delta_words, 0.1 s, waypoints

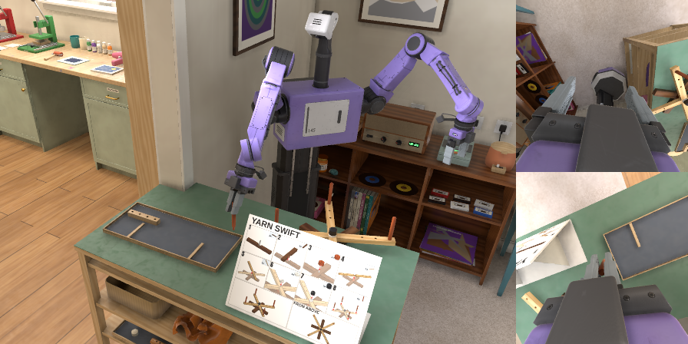R -59 848 1222, -27 90 -34, -78 0 63, 13. L 780 773 1504, 0 100 0, -78 0 -63, 94. Base. Camera 1075, 2 50 87, 100 -3 0

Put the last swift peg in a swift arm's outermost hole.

R right 105 up 8 near 48 ccw 18 close 13 L left 1 up 1 tipaway 0 B500500500
